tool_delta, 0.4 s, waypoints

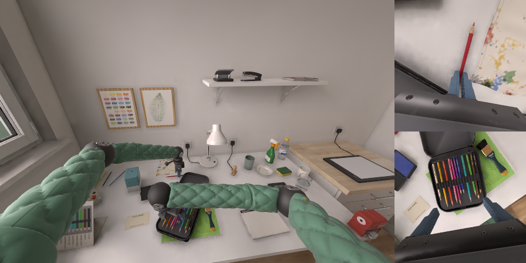R -119 634 419, 9 96 28, 95 0 -30, 104. L -141 775 827, 0 100 0, -13 0 99, 7. Base. Camera 790, 0 44 90, 100 0 0

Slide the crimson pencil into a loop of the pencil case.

R476500549501518500500 L508495445500500520493
